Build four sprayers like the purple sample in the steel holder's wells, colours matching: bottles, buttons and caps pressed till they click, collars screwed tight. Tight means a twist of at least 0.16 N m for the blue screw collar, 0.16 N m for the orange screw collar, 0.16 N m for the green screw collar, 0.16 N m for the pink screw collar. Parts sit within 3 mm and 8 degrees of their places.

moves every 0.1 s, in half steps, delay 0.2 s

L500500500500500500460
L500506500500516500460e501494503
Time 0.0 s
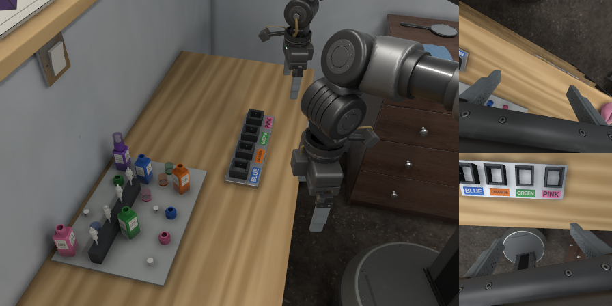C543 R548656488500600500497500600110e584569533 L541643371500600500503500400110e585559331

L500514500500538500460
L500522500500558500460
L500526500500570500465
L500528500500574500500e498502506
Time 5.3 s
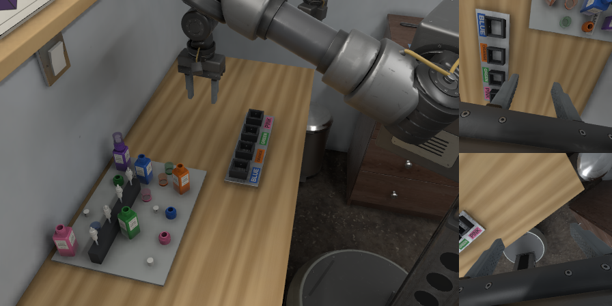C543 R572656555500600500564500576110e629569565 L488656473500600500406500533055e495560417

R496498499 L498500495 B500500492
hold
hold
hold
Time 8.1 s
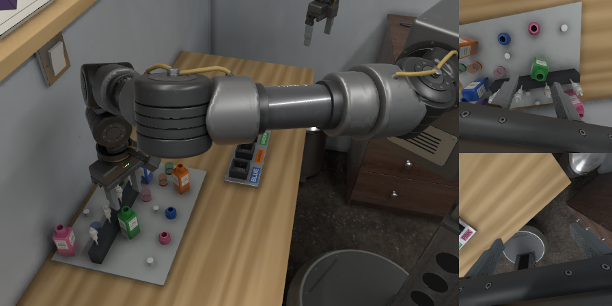C543 R579655558500600500569500573110e637569564 L447673397500600500443500418055e484580354

hold
hold
hold
hold
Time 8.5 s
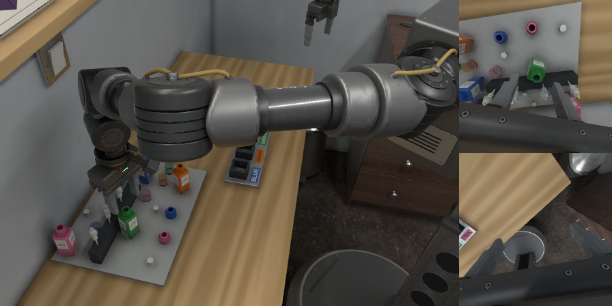C543 R579656558500600500569500573110e637569564 L446673396500600500444500417055e484580354

L498518499500504500500
L497540497499508502500
L497556497e495536507
L498560499e495540507
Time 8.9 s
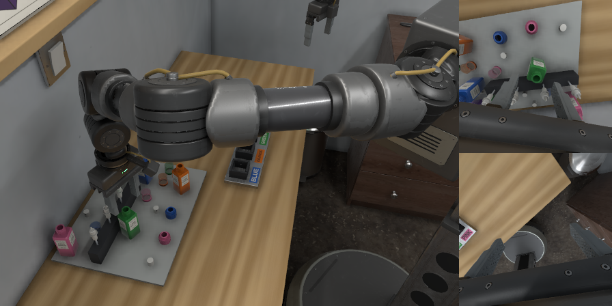C543 R579656558500600500569500573110e637569564 L446677396500600500442500419055e483582355

L500550500
L500536500
L502518501
hold
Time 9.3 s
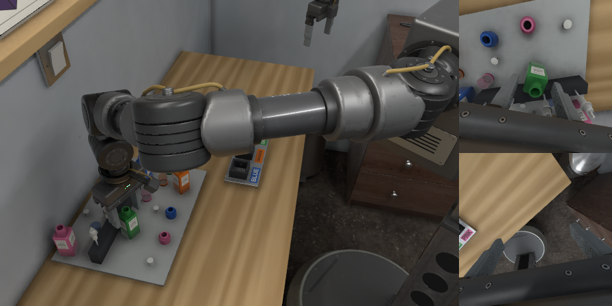C543 R579656558500600500569500573110e637569564 L446687396500600500441500419055e483588356

hold
hold
L500500500500500500468
hold
hold
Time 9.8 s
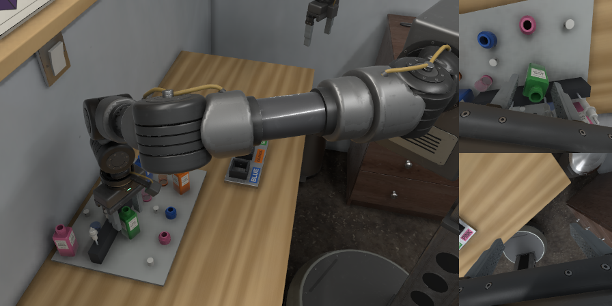C543 R579656558500600500569500573110e637569564 L446688396499600500441499419055e483589357

hold
hold
hold
L500496500
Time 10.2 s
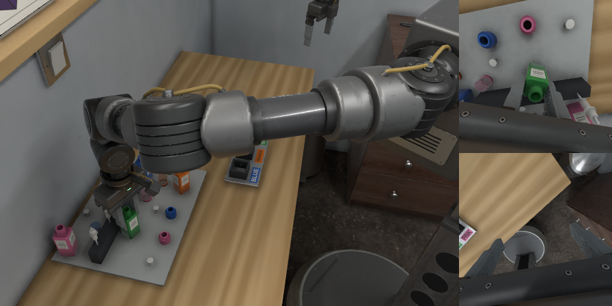C543 R579656558500600500569500573110e637569564 L446688396499600500441499419033e482589357

L500476500
L500452500
L504422501501504498500
L509402510501510498500
L525406529500518500500
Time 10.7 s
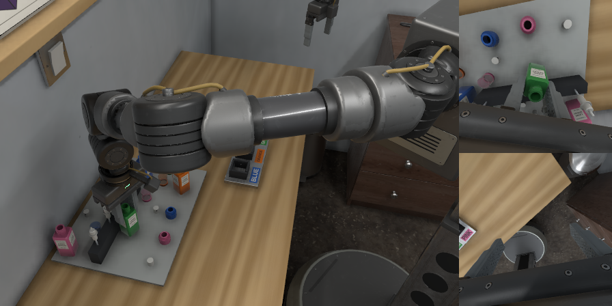C543 R579656558500600500569500573110e637569564 L446682396499600500441500420033e483585354

L546422553500526500500e502456512
L565448578498532499500
L581468593498534499500
L590484603500536500500
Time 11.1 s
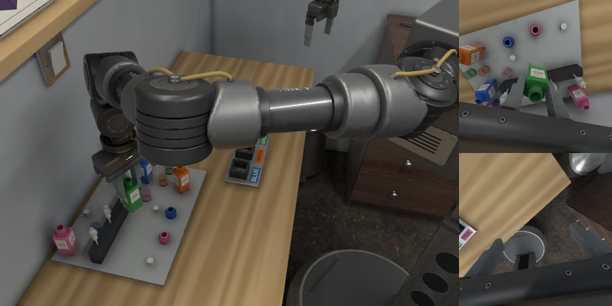C543 R579656558500600500569500573110e637569564 L451666401499600501432500427033e484579354

L591494606501536498500
L589500605501534498500e489482586
L591502606501534498500e494468599
L591502606500536500500e500468608
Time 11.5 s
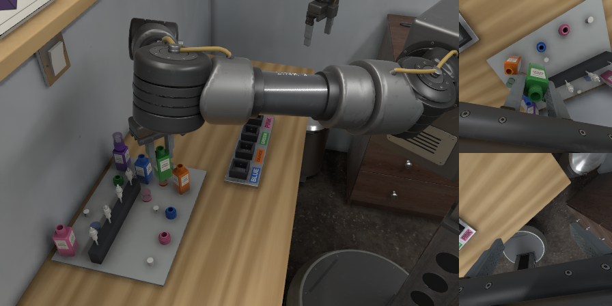C543 R579656558500600500569500572110e637569564 L470662423499600500415499448033e481574369

L590502603500536500500e503482609
L591502606501536498500e510488614
L589502605501536498500e517490617
L590502603501536498500
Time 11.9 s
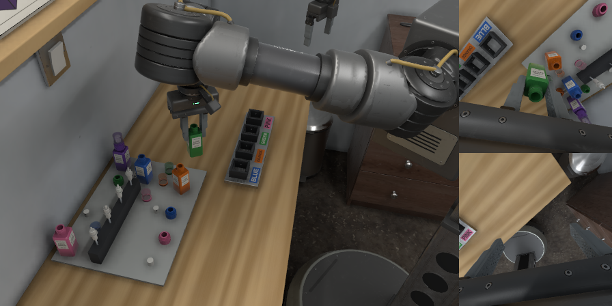C543 R579656558500600500569500573110e637569564 L485662442499600500406499467033e482569386

L590502603500534500500
L590504603500534500500
L586510602502534501500e547502614
L576522589503532499500
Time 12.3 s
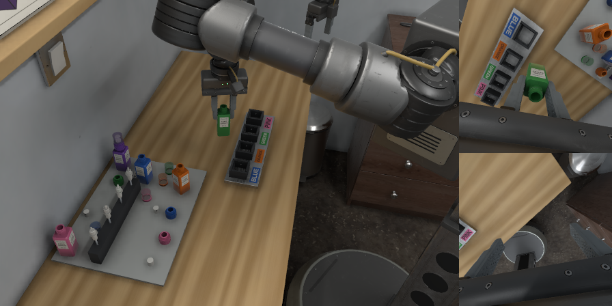C543 R579656558500600500569500573110e637569564 L503662463500600500400500492033e486568410

L563534573503528499500
L541546549500522500500
L525548529500518500500
L512540513500512500500
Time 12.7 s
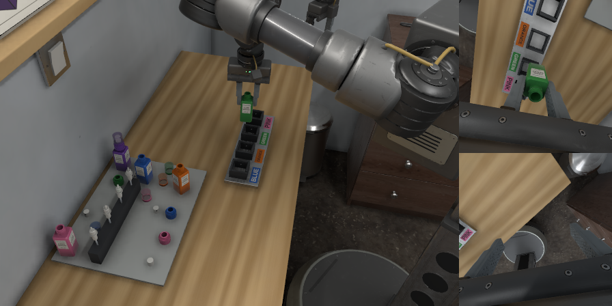C543 R579656558500600500569500572110e637569564 L520668482500600500401500516033e497573434

L505526504502508501500
L500512500
hold
hold
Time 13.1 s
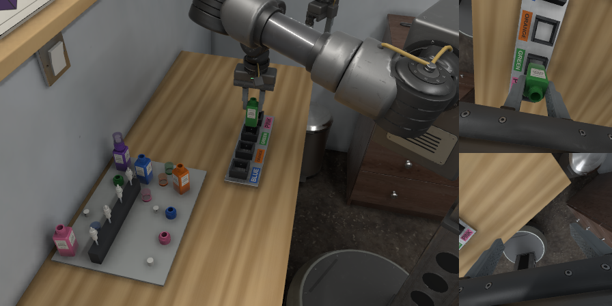C543 R579656558500600500569500573110e637569564 L522675485500600500403500523033e498577437

L498518499
L497534501
L499542502
L499538502e503520508
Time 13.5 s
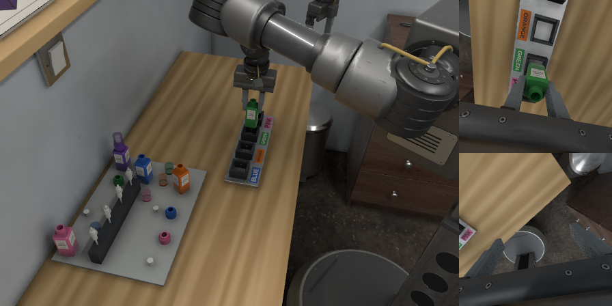C543 R579656558500600500569500573110e637569564 L522676485499600500403499524033e498578437

L501536498
L498534499
L500532500
L500528500
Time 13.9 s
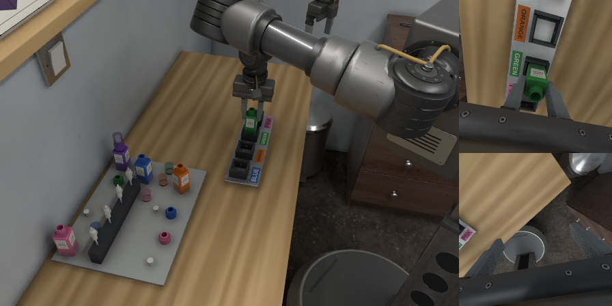C543 R579656558500600500569500572110e637569564 L522684485500600500403500524033e499583438

L498526499
L498530499
L498532499
L498530499
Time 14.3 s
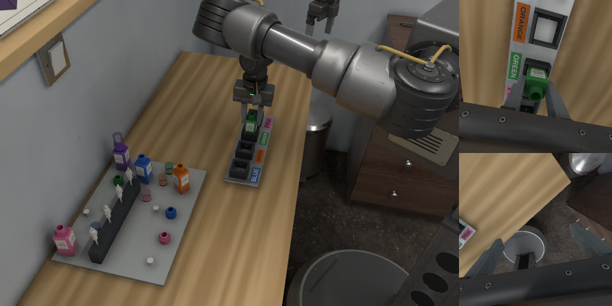C543 R580655557500600500569500573110e637569564 L522687485499600500403499524033e499586439

L498516499
L498500499
L498496499
hold
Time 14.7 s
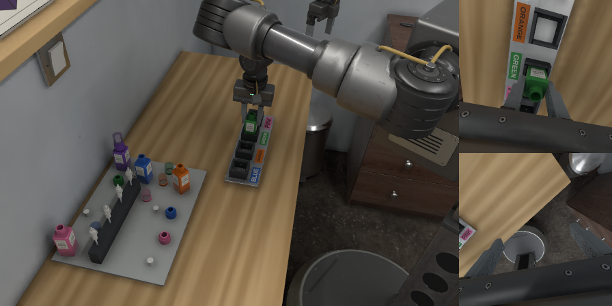C543 R580655557500600500569500573110e637569564 L522687485499600500403499524033e499586439

hold
hold
hold
L500500500
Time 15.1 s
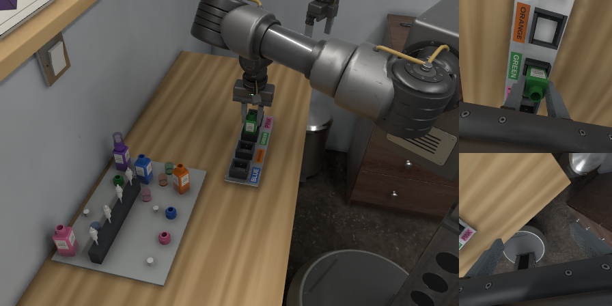C543 R579655558500600500569500572110e637569564 L522687485500600500403500524033e498586439

hold
hold
hold
L500500500500500500522
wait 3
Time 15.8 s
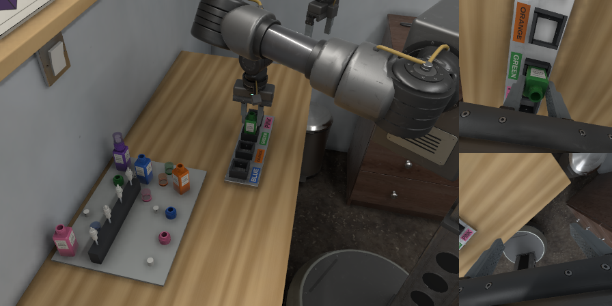C543 R579656558500600500569500573110e637569564 L522687485500600500403500524041e499586439

L500492500
L500470500
L495448496500502500500
L488438487500506500500
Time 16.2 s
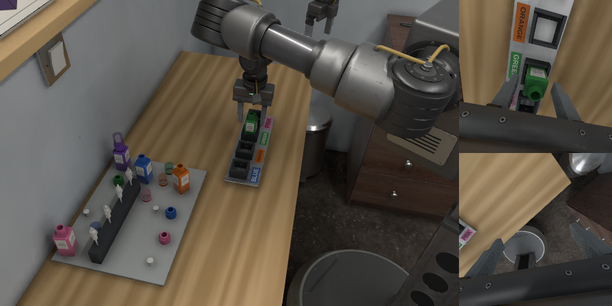C543 R579656558500600500569500573110e637569564 L522686485500600500403500524055e498585439

L472444467498514499500
L450458443498520499500
L432476423500524500500e456468416
L419490407500528500500e452476399
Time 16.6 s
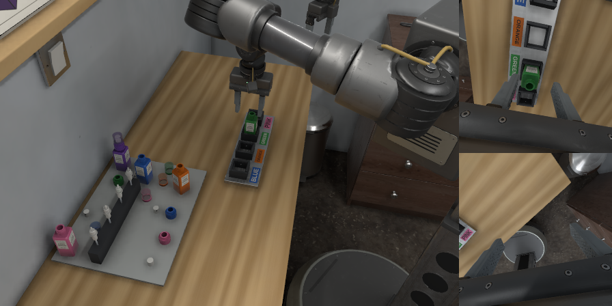C543 R579656558500600500569500573110e637569564 L518675481500600500405500530055e496577434

L414498403500530500500e457484394
L415504401498530499500e461496394
L416508404500530500500e469496395
L417510406500528500500e474504394
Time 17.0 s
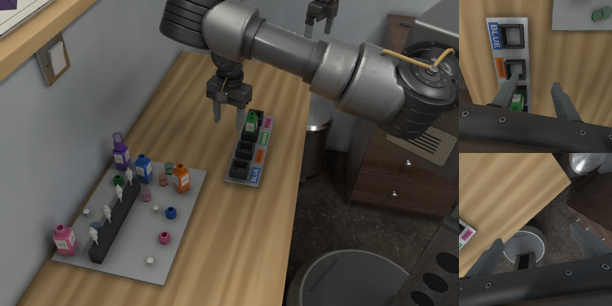C543 R579656558500600500569500573110e637569564 L500673460500600500413500550055e485573410

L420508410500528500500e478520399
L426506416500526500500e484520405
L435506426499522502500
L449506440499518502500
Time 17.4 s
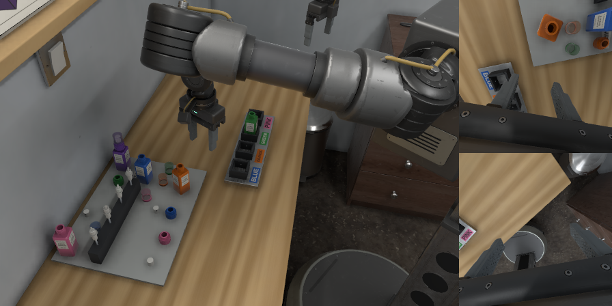C543 R579655558500600500569500573110e637569564 L486674444500600500423500564055e481574394

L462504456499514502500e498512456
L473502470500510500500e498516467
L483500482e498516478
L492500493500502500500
